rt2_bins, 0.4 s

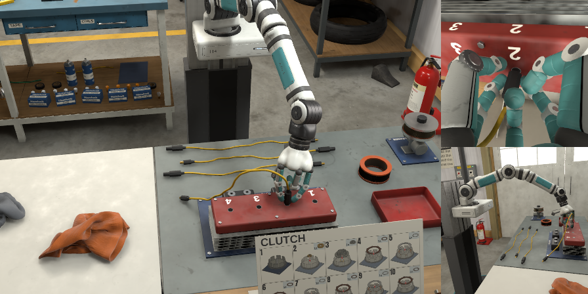R 834 85 142, 34 -21 -92, 80 58 16, 29, tips 0 -31 146, 26 -8 108, 9 13 150, 12 -17 93, -16 -8 151. Base. Camera 1893 -266 1164, -79 11 -61, 14 99 0

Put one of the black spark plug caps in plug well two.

0 128 128 128 128 128 128 202 128 128 128 128 128 128 138 142 132 128 128 128 115 123 131 128 128 128
